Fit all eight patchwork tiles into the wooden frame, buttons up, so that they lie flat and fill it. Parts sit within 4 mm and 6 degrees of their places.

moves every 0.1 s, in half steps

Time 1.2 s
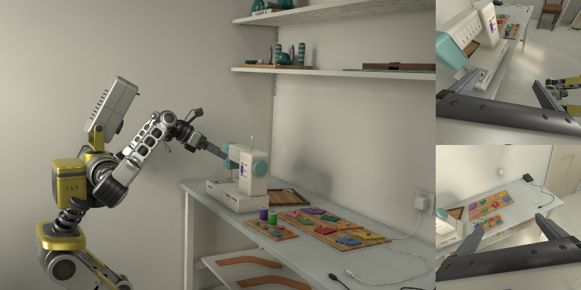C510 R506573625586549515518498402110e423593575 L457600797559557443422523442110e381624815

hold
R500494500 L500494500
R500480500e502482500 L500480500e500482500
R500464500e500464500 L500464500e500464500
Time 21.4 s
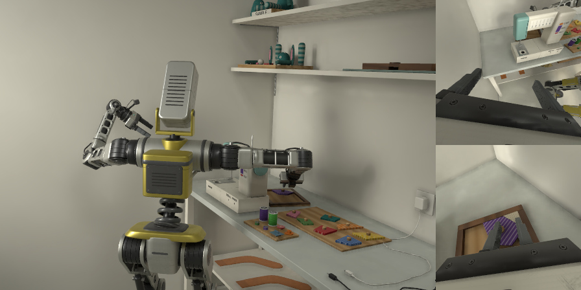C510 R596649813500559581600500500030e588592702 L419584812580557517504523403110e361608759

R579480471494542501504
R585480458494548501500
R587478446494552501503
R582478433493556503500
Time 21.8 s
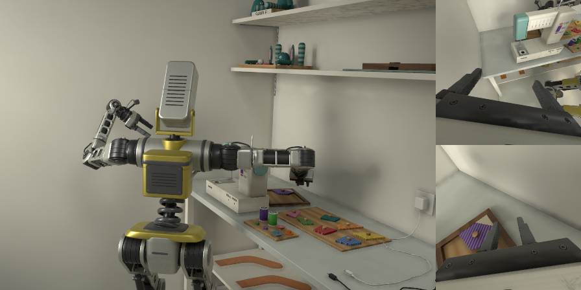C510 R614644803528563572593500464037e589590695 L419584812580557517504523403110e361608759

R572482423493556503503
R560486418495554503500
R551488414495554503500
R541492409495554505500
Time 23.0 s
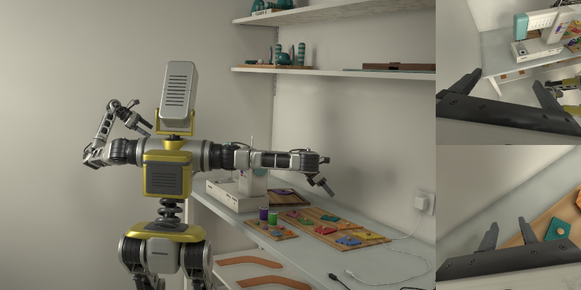C510 R633640744567574497495501400043e588589675 L419584812580557517504523403110e361608759

R494504414499554508500
R492504416501554508500
R490504418501554508500e495508479 Le500498500
R487504419503554507500
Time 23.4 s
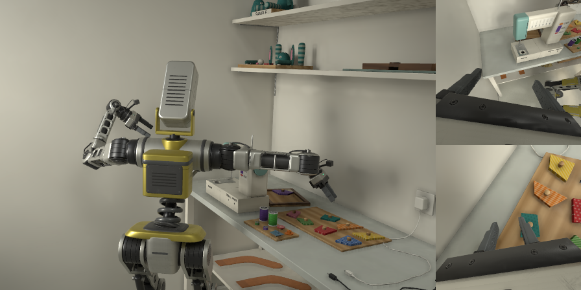C510 R631641725556578473455500411043e587589670 L419584812580557517504523403110e361608759

R485506423503554507500
R482508425503554507500
R480508426503554507500
R476508426505554505500
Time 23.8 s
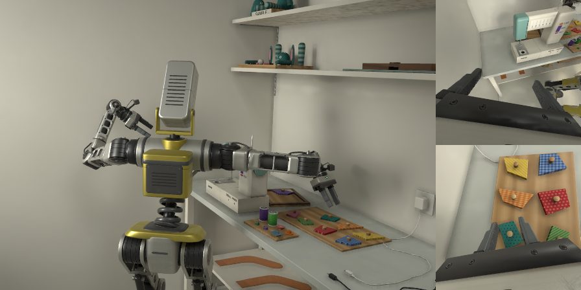C510 R626642708537582455423500436043e586590665 L419584812580557517504523403110e361608759

R474508430505554505500
R473508434505554505500
R471510435506554503500e489490466
R468512439506552501500e487478464
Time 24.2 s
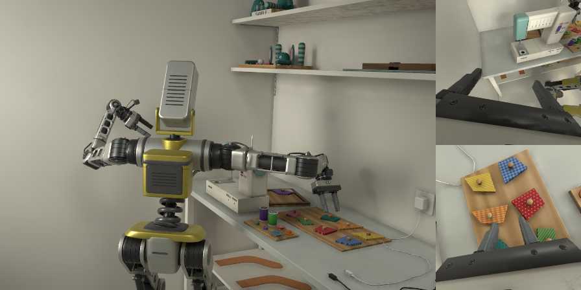C510 R620644694515585449404500473043e583589657 L419584812580557517504523403110e361608759

R466512441506552501500e483474465 Le496498497
R465512449508550501500e482472467
R466512457506546501500e484468473
R472508470504536501500e487474480
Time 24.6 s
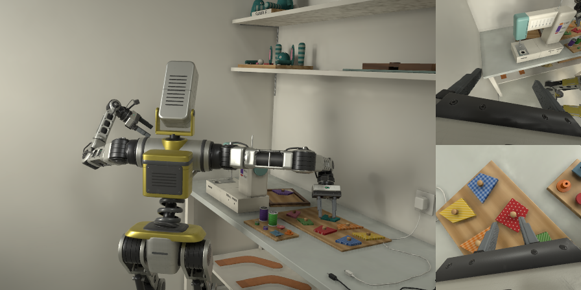C510 R613647683496587451400500509043e579583650 L419584812580557517504523403110e360608759

R480506481504524501500e490488484
R489504490502512500500e495490493
R497502495500504500500e498496498
R500500500
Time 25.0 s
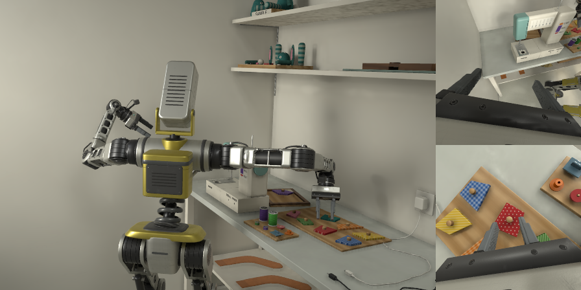C510 R611648681492588452401500517043e578581648 L419584812580557517504523403110e360608759

hold
hold
R499508494
R496518485
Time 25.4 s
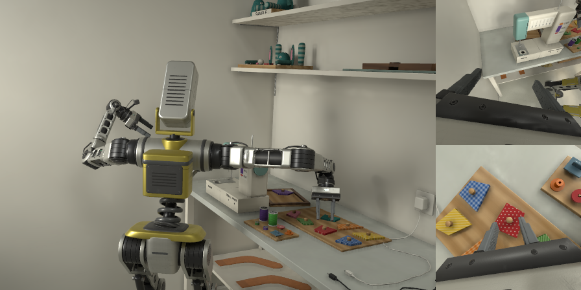C510 R610649680492587452401500517043e578581648 L419584812580557517504523403110e360608759

R496526483
R496534487500500502500
R497530493
R500518498
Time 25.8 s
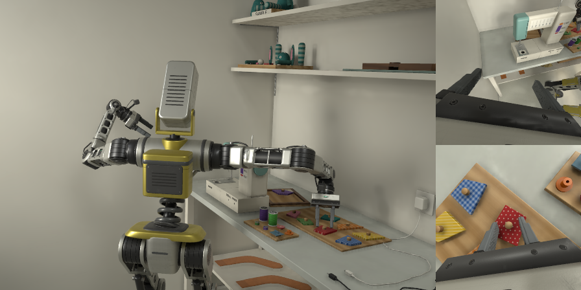C510 R610655678491587452401499517043e578581648 L419584812580557517504523403110e360608759

R500508500
hold
R500500500
R500500500500500500460
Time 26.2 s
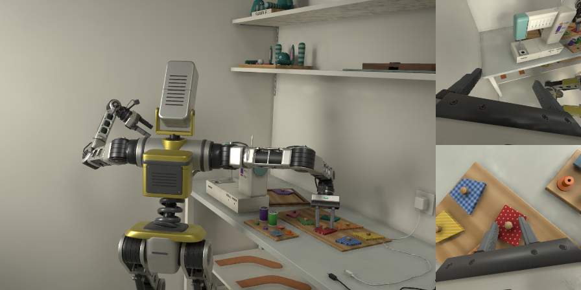C510 R610656678491587452401500517038e578581648 L419584812580557517504523403110e360608759

R500500500500500500460
R500500500500500500477
hold
R500498500
R500494500
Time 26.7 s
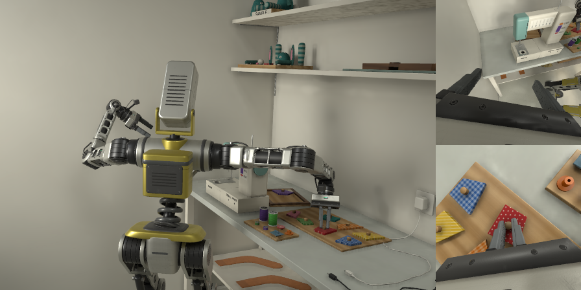C510 R610656678491587452401500517014e578581648 L419584812580557517504523403110e360608759

R500488500
R500480500
R500474500
R500474500
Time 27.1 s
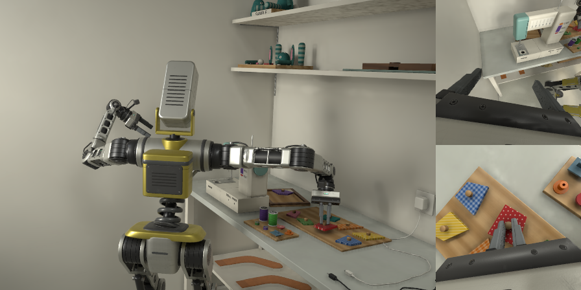C510 R610651678491587452401500517014e577580647 L419584812580557517504523403110e360608759

R500478498
R500488498
hold
hold
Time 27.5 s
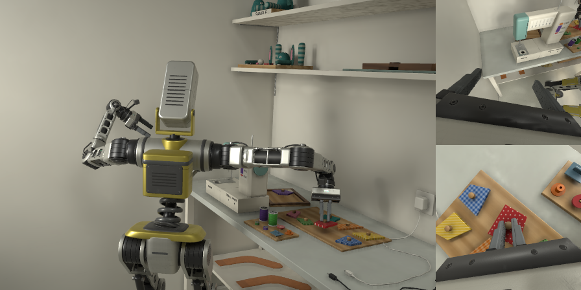C510 R610649678491587452401499517014e577579646 L419584812580557517504523403110e360608759

R508496511500494500500
R519490523500488500500e510512514
R530484543500478500500
R540478562500468500500
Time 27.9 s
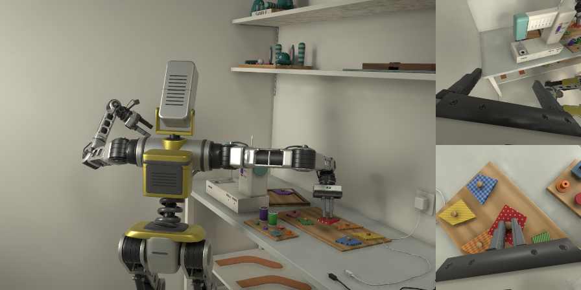C510 R615646685497587452400499504014e579581650 L419584812580557517504523403110e360608759

R541476581500458500500
R537476596500452498500
R528478601500448498500
R522482602500448500500
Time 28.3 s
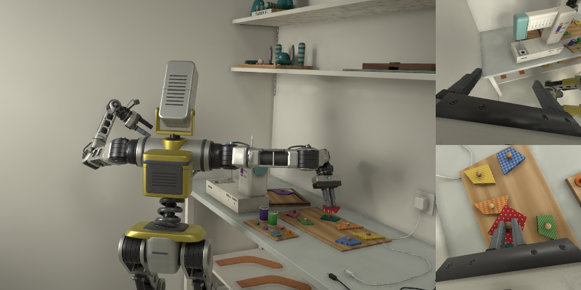C510 R622641706515587454405499468014e585583663 L419584812580557517504523403110e360608759

R516486601500448500500
R510490600500446500500
R504490598500446498500
R501492595502448498500
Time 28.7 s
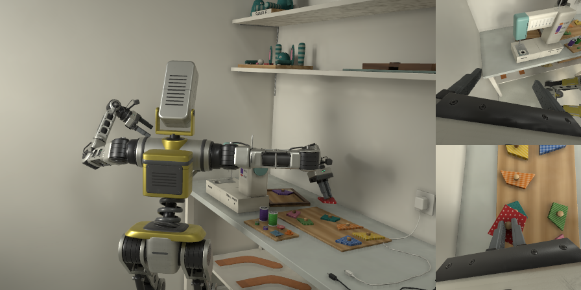C510 R624638728532587464426500433014e589586676 L419584812580557517504523403110e360608759

R495494590502448500500
R493496588500448500500
R490496585500448500500
R488498583500448500500
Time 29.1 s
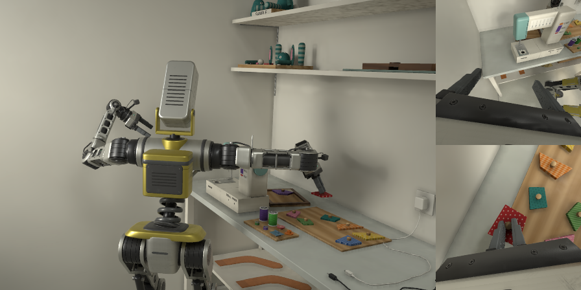C510 R622637747543588479458499409014e589589686 L419584812580557517504523403110e360608759

R487500579502448500500
R483500576502448500500
R481500574500446500500e501500522
R480502572500446500500e499498520
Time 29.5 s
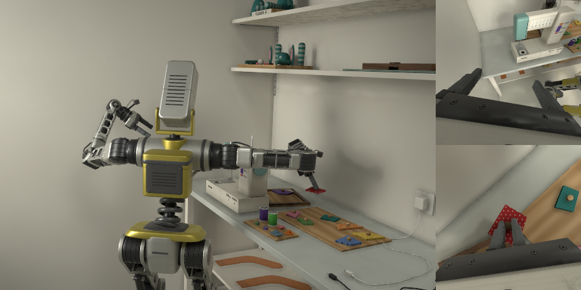C510 R619638764548588498497499400014e589590692 L419584812580557517504523403110e360608759

R478502568502448500500
R475504565500448500500
R473504563500448500500
R471504561502448500500
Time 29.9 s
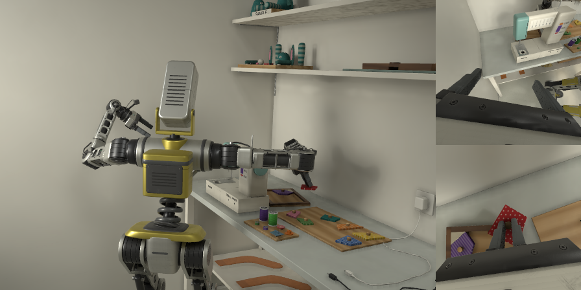C510 R613638778545588517537500407014e589591696 L419584812580557517504523403110e360608759

R472506557502448500500
R470506554500448500500
R468506554500446500500
R465506549500446500500
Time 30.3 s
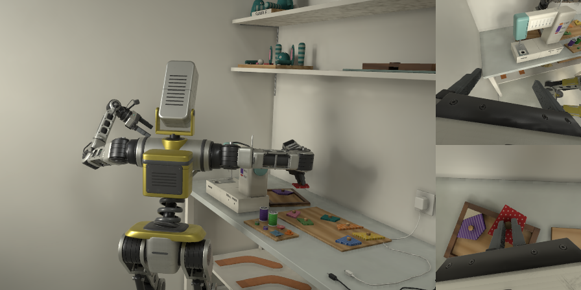C510 R606640790534588534570500429014e588592699 L419584812580557517504523403110e360608759

R465508546500448500500
R464508543500448500500
R464508539500448500500
R462508537502448500500
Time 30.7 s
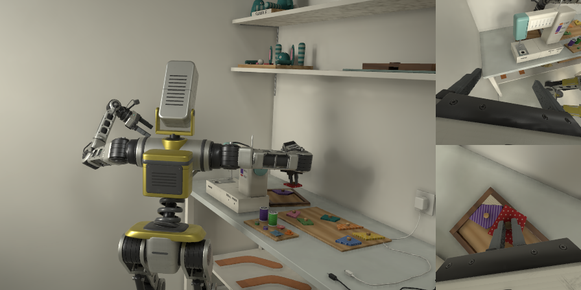C510 R598642800518588544592500462014e587593703 L419584812580557517504523403110e360608759

R461510535500446500500e495500518
R459512531500446500500
R460510529500448500500
R460512525500448500500
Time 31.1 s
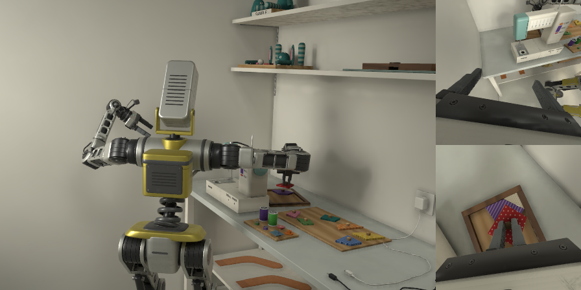C510 R589644807499588548600500501014e586594707 L419584812580557517504523403110e360608759

R459510520500446500500
R459510518500446500500
R460512514500448500500
R458514512500448500500
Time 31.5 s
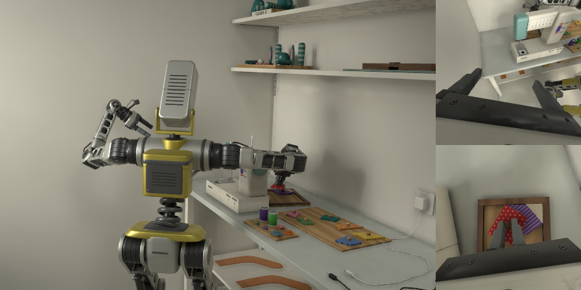C510 R580647810480588544591500541014e584597713 L419584812580557517504523403110e360608759

R460512510500446500500
R461510507500448500500
R465510503500454500500
R471510502500460500500
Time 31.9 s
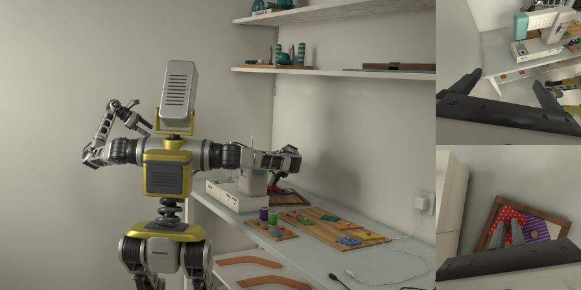C510 R572649812465588534570501571014e580599721 L419584812580557517504523403110e360608759

R480508501500470500500
R486504502500480498500
R492500501500490498500
R498500500500496500500
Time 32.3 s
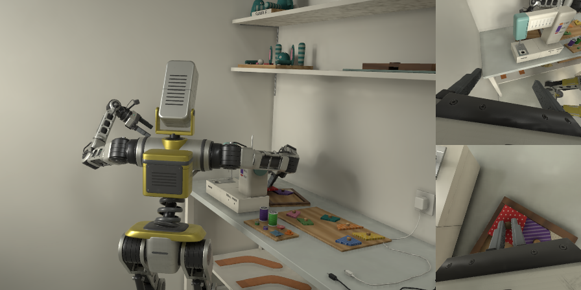C510 R569650812462588529560500580014e578600725 L419584812580557517504523403110e360608759

hold
hold
R500506500
R500512498502500500500
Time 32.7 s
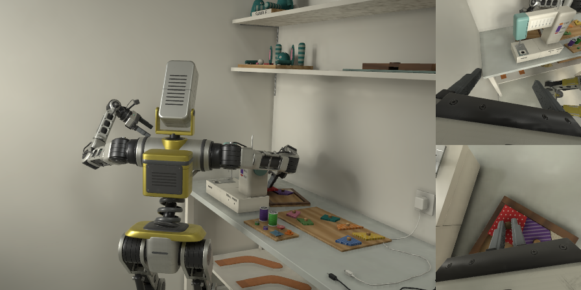C510 R569651812461588529560500580014e578600725 L419584812580557517504523403110e360608759

R500514498
R502514500
R500512500
R500510500
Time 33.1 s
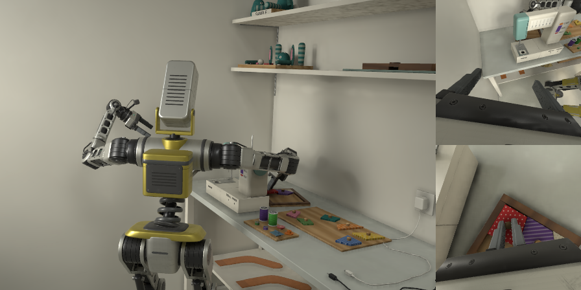C510 R569654812461587529560500580014e578601725 L419584812580557517504523403110e360608759

R497508504
R495508505
R497508504
R500506502
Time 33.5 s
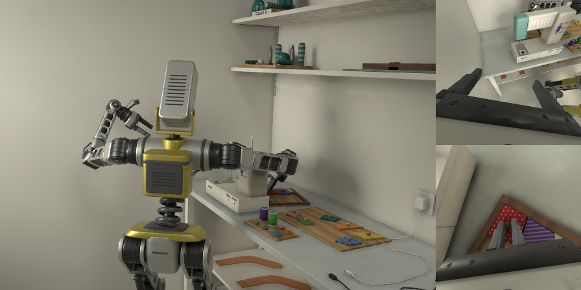C510 R569655812461587529560500580014e577602725 L419584812580557517504523403110e360608759

R500504500
R500504500
hold
hold
R500500500500500500516
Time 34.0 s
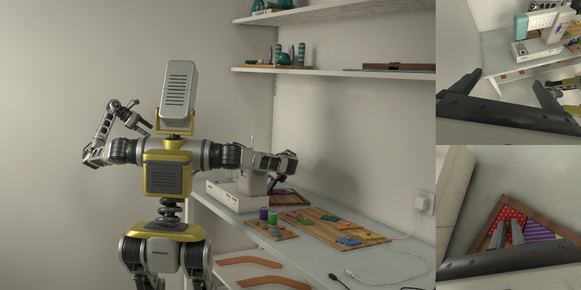C510 R569656812461587530560500580014e577602726 L419584812580557517504523403110e360608759

hold
hold
hold
hold
R500496500
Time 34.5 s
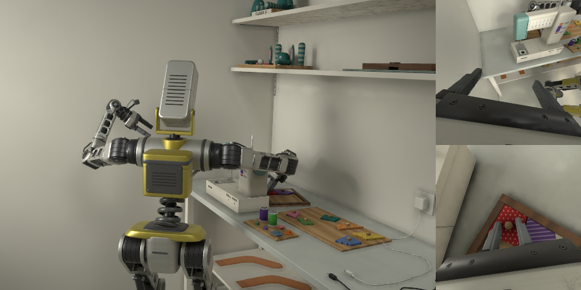C510 R569656812461587530560500580030e577602725 L419584812580557517504523403110e360608759

R500490500
R502480498
R507472497500502500500
R513464492500512500500
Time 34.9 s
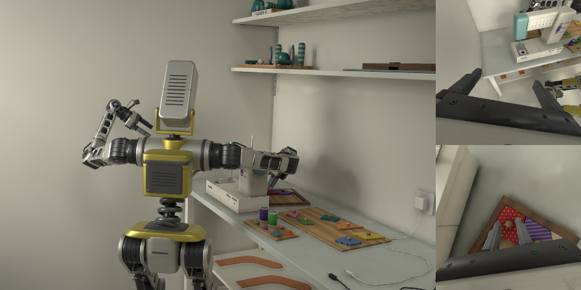C510 R570651812462587530562500579030e578601725 L419584812580557517504523403110e360608759

R520458487500524500500
R531448480502538502500
R542438474502548502503
R549436465502552502500
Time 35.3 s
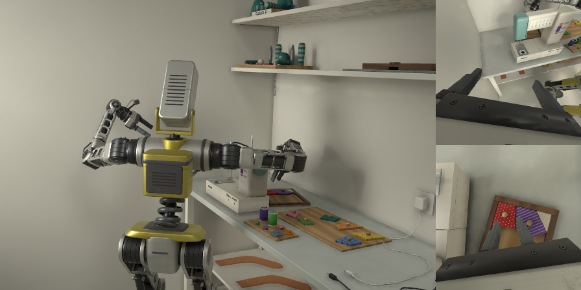C510 R578639807472587541583500556033e584596714 L419584812580557517504523403110e360608759

R552438459502552502500
R557442454502554500500
R560446450502554500503
R560452446502554502500
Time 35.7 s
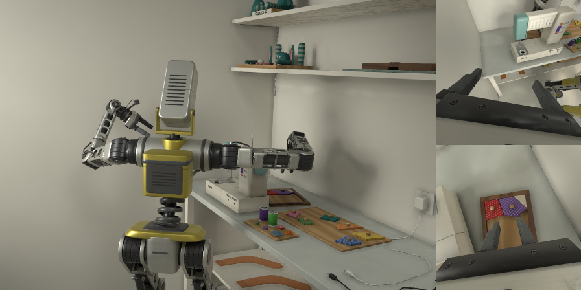C510 R590626796491586551598499519036e588591699 L419584812580557517504523403110e360608759

R561454442502554502500
R561458438502554500500
R564464434500554500504
R564468432500554500500
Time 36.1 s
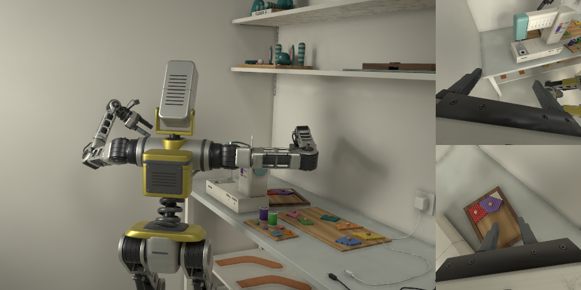C510 R604617782512585551597500477040e589587685 L419584812580557517504523403110e360608759

R563470430502554500500
R563474426502554498500
R564478422502554498503
R562480420502554500500e494498457
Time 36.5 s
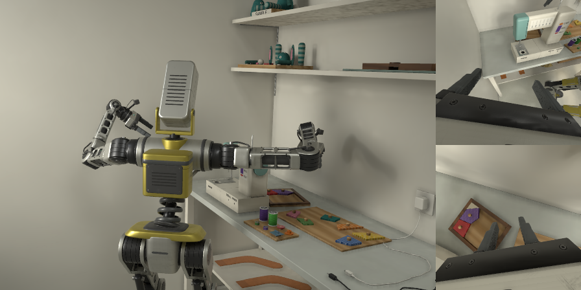C510 R618612765533584544580500440043e588585674 L419584812580557517504523403110e360608759

R561484416500554500500e493502463
R559488413500554498500e491500462
R557490411500552498500e490498460
R555494409500552498500
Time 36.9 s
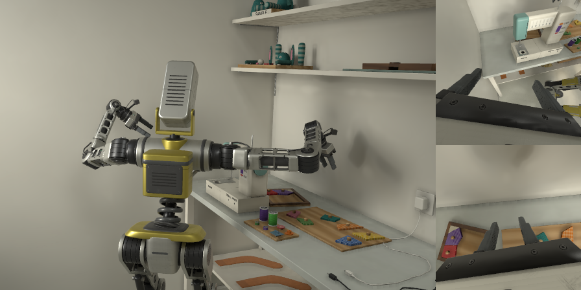C510 R631609746548583528550500413043e586585665 L419584812580557517504523403110e360608759

R552500406500554498500
R548504404500554498500
R546506402500554498500
R541512399498554498500
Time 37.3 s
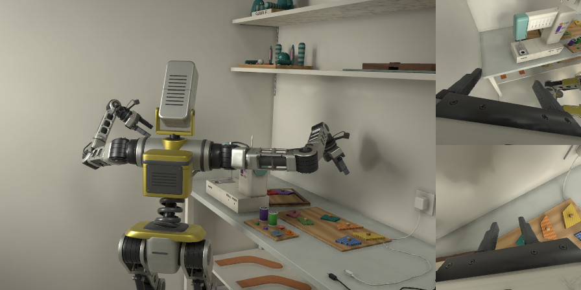C510 R641610724556582506510500401043e583583657 L419584812580557517504523403110e360608759

R535518398498554498500e486498470
R529522397500554498500e484502467
R523528394500554498500e484500469
R515534393498554498500e484496471
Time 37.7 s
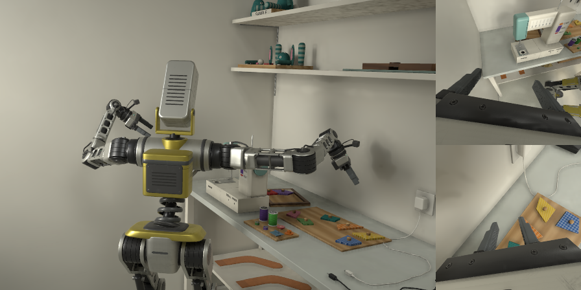C510 R647616701555581483469500405043e580583651 L419584812580557517504523403110e360608759

R505540394498554498500e482494471
R495544396498554498500e482498471
R484550399498554498500e482504471
R473556403498552500500
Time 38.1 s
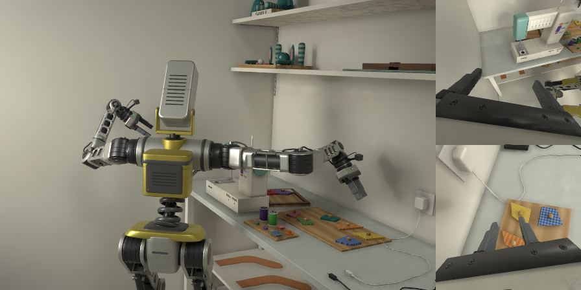C510 R645626678545580461434500425043e576583644 L419584812580557517504523403110e360608759

R462560410498552500500
R453562417498552500500
R446562424498552500500e485512480
R445558436498548500500e483514479
